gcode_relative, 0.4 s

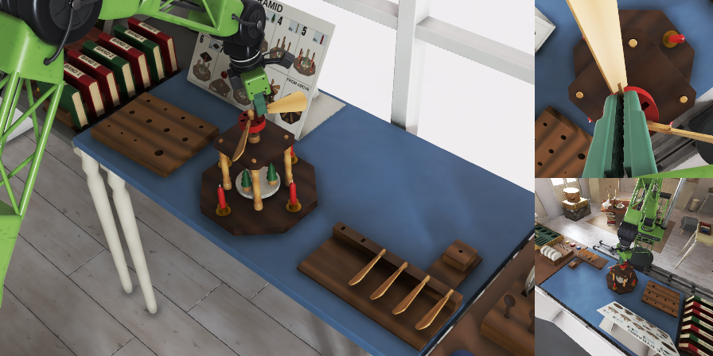R 914 -3 991, 14 -7 -99, -59 -81 -2, 4. Base. Camera -18 -807 1950, 55 48 -68, 61 -79 -6

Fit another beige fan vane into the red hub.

G91 G1 X0.1 Y-0.2 Z-9.6 A0.0 B0.0 C-0.5 S0.3
